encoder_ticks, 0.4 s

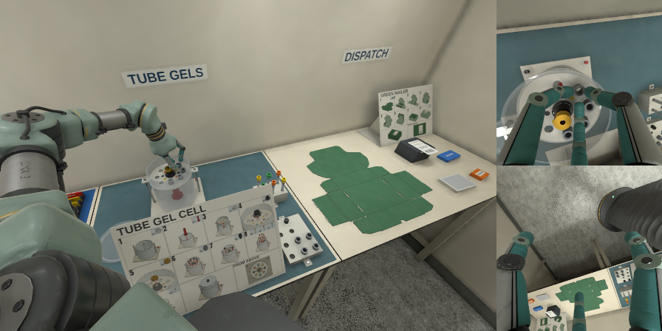R joints 6 115 19 106 -106 132 65, 308 -460 1346, 0 0 -100, 0 100 0, 142, tips 0 -82 147, 71 41 147, -71 41 147. L joints 103 78 -121 73 -98 67 -42, 473 631 1033, 27 0 -96, 93 -27 26, 20, tips 0 18 147, 16 -9 147, -16 -9 147. Torso joints 505. Base. Head 33 40. Camera 95 47 1550, 64 41 -65, 54 -84 0
2112,3358,2267,3256,837,3555,2788,142,0,-82,147,71,41,147,-71,41,147,3218,2933,671,2876,933,2815,1571,20,0,18,147,16,-9,147,-16,-9,147,505,0,0,2048,2421,2505

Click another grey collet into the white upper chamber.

2113,3358,2267,3255,837,3555,2787,142,0,-82,147,71,41,147,-71,41,147,3243,2900,640,2852,917,2866,1567,4,0,10,147,8,-4,147,-8,-4,147,505,0,0,2048,2420,2505
